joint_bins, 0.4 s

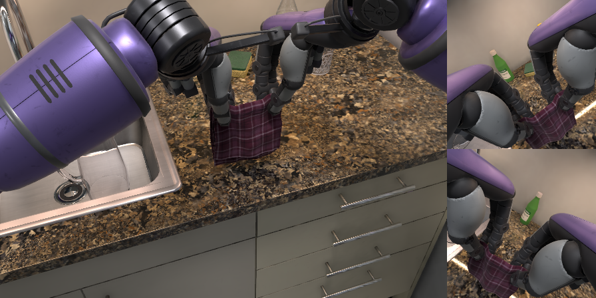R joints 53 18 -47 103 31 -85 47, 816 -27 176, 4 21 -98, 98 19 8, 0, tips 26 68 218, 41 92 220, 11 94 219, -18 75 98, -39 74 89. L joints 63 30 -63 108 36 -81 67, 809 79 177, 7 -20 -98, -99 5 -9, 0, tips 26 -68 218, 42 -92 220, 11 -94 219, -17 -75 98, -39 -73 89. Torso joints 588. Camera 113 202 713, 73 -13 -67, -21 -98 -4

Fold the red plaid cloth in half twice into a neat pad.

130 124 127 108 127 142 119 0 128 128 128 128 128 128 128 128 128 128 128 128 128 128 128 127 124 128 109 127 141 118 0 128 128 128 128 128 128 128 128 128 128 128 128 128 128 128 128
